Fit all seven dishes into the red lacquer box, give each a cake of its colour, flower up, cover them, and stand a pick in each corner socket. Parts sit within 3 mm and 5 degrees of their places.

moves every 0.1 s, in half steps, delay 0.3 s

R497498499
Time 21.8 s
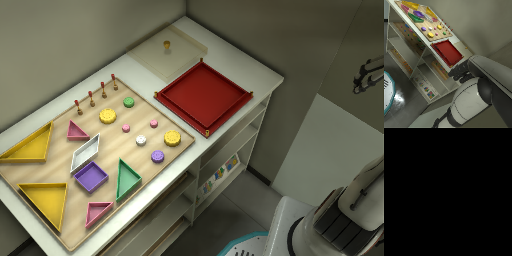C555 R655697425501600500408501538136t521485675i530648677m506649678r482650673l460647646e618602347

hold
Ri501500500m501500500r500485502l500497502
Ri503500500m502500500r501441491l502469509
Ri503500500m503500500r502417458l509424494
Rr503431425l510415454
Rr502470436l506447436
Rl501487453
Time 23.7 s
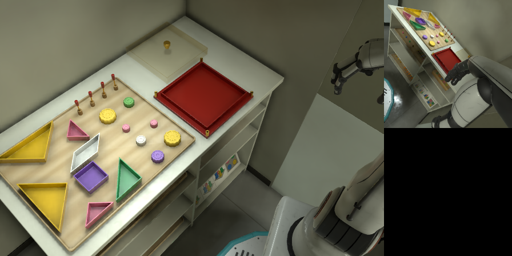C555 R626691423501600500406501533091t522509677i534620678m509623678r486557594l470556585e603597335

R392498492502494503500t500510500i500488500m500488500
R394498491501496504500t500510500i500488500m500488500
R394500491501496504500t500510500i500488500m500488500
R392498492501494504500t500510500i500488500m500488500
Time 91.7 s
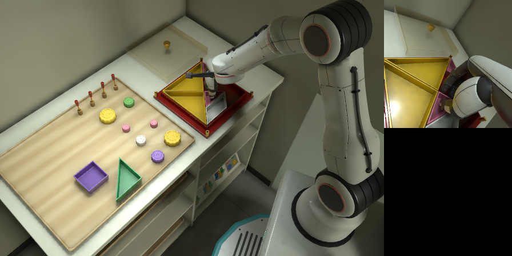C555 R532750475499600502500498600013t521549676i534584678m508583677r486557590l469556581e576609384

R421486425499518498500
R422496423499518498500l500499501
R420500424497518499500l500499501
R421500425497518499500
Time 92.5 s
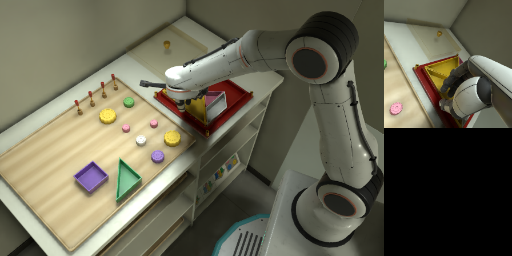C555 R502743447499600502525498597013t521549676i534584678m508583677r486557593l470555584e563609371

R421500425498518501500
R419500425497518502500
R420500424496518501500
R420500424497518499500
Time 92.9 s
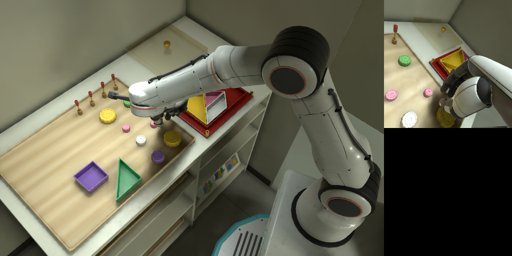C555 R484743431499600501538499592013t521549676i534584678m508583677r486557593l470555584e552614366

R421500425498518501500
R420500427498518501500
R419502425497518502500
R423504427497516502500
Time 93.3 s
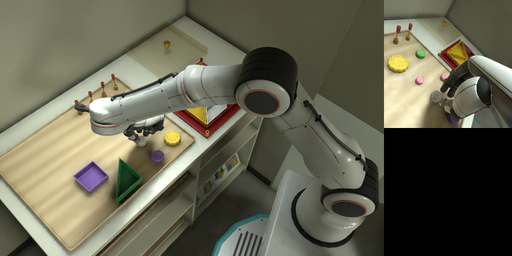C555 R467743414499600501551500586013t521549676i534584678m508583677r486557593l470555584e540623361

R425506430497516502500
R436512440498514501500
R456520458498510501500
R474518477498506504500
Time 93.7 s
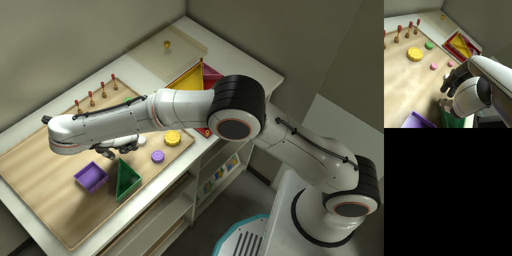C555 R452743400499600500561501579013t521549676i534584678m508583677r486557593l470555584e531633357

hold
R500500500498500501500
hold
hold
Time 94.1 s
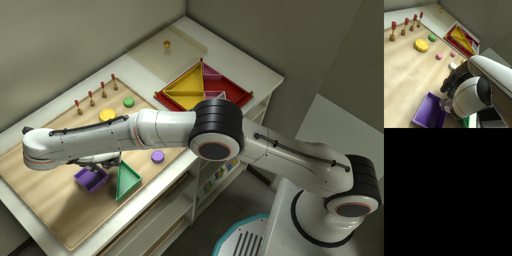C555 R443747391498600500567501575013t521549676i534584678m508583677r486557593l470555584e522645354

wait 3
R502496503
hold
R504498502
hold
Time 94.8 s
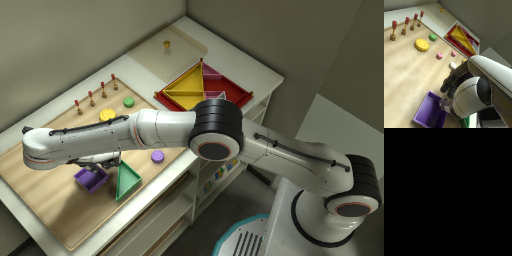C555 R443747392498600499566502575013t521549676i534584678m508583677r486557593l470555584e522645354

hold
R503514501
R503532501
R503538501
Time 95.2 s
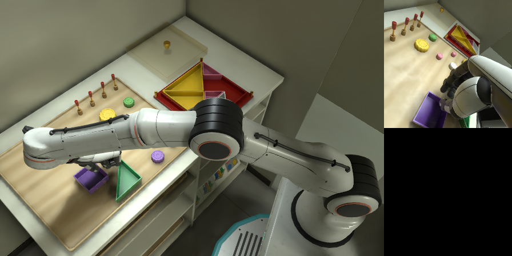C555 R443747392498600499566502575013t521549676i534584678m508583677r486557593l470555584e523645354

R503530501501500502500
R503516501
hold
hold
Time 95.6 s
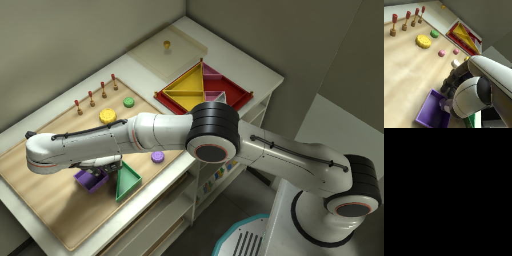C555 R443754392498600500566502575013t521549676i534584678m508583677r486557593l470555584e521648354

Rt500502500i499497500m500499500
Rt500504500i499495500m500496500
Rt500504500i500495500
Rt500504501i500495500m500496501
Rt500504500i500495500m500496500
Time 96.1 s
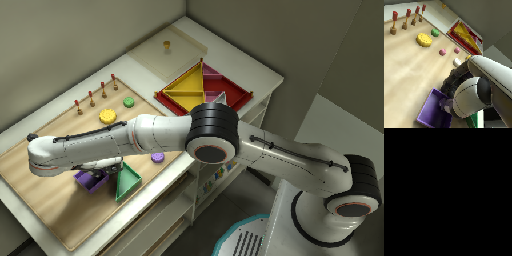C555 R443755392498600500566502575012t521550676i534583678m508583677r486557593l470555584e521648354

Rt500505500i500495500m500496500
Rt501506498i499497499m500498499
Rt502517494i498492497m500494497r500500497l501501497
Rt503527489i497487494m499489494r500500496l501501496
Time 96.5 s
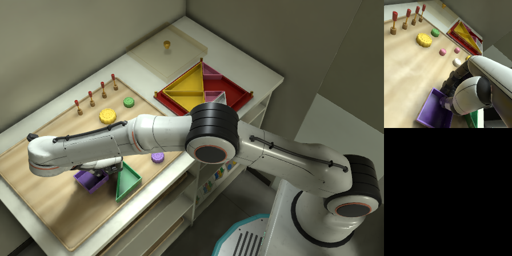C555 R443755392498600500566502575001t521554677i534576679m508577678r486557593l470555584e521648354

Rt503530487i497485493m499487493r500500496
Rm499486493r500500496l501501496
R503494501i496485494r500500496
R503476501r499500496l501501497
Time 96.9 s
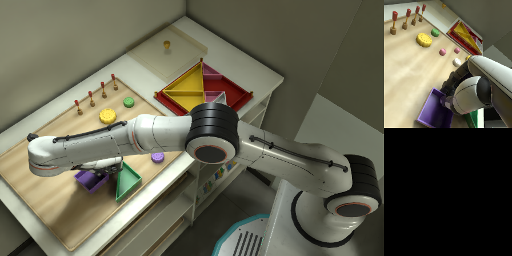C555 R443755392498600500566502575000t521557676i534575678m509576677r486557591l470556582e521648354

R504452502r499501496l500501497
R517436515500504500500
R536436531500508500500r500501496l500501497
R557452551500512500500
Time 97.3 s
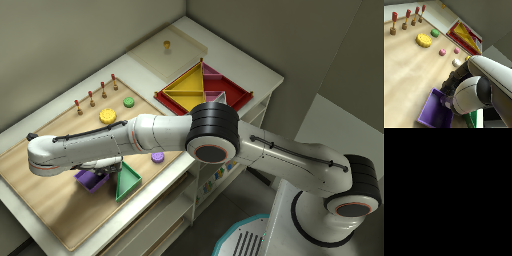C555 R443753392498600500566502575000t521557676i534575678m509576677r486557586l470557578e521648354

R573470564499516498500r500501497l500501497
R582486572499518498500
R582494572499518498500r499502498
R583498571499518498500
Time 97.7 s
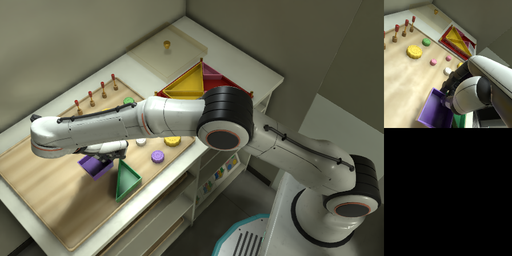C555 R452740400497600500571502570000t521557676i534575678m509576677r486558581l470558574e529635358

R582498572502518499500
R582498572502518499500
R582498572501518497500
R581498571499518498500
